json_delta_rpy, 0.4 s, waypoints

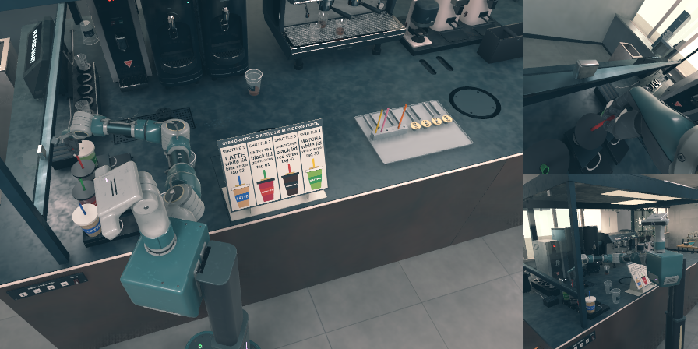R 635 -455 252, 8 6 -99, 88 -48 4, 0, tips 15 39 124, 24 53 126, 7 55 125, -10 41 62, -21 40 56. Base. Camera -316 472 1438, 14 -63 -77, -98 -22 0

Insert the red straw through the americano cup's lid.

{"arm": {"position": {"x": -1.1, "y": 0.1, "z": -47.2}, "rotation": {"roll": -0.3, "pitch": 0.0, "yaw": -0.1}, "thumb": {"thumb_x": 0.7, "thumb_y": 2.8, "thumb_z": -0.8}, "index": {"index_x": -0.2, "index_y": -2.3, "index_z": -1.0}, "middle": {"middle_x": -0.1, "middle_y": -1.1, "middle_z": -0.5}, "ring": {"ring_x": -0.1, "ring_y": 0.1, "ring_z": -0.1}, "little": {"little_x": 0.3, "little_y": 0.0, "little_z": -0.1}}, "base": {"forward": -0.1, "left": 0.1, "turn_left": 0.0}}
